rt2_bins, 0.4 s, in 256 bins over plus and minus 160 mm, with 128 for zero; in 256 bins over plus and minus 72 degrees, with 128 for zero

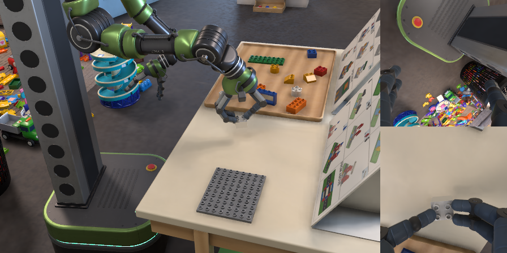R 555 -326 818, 1 0 -100, -98 -21 -1, 21, tips 0 -19 129, 12 19 131, -12 19 131. L 142 211 592, -50 -10 -86, -74 -47 48, 126, tips 0 75 145, 12 -74 147, -12 -74 147. Base. Camera 593 -1336 1478, -14 82 -56, 99 13 -6

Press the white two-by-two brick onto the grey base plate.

0 131 42 121 128 128 111 242 128 128 128 128 128 128 128 128 128 128 128 128 128 128 128 0 128 128 128 128 128 128 128 128 128 128 128 128
